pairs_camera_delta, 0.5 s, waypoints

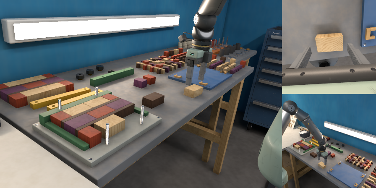R 210 -56 929, -7 92 38, 66 -24 71, 86. Base. Camera 351, 7 -92 -38

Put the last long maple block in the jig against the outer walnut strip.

position x=-2 y=+33 z=+15 rotation rx=+0.5 ry=+0.3 rz=+0.0
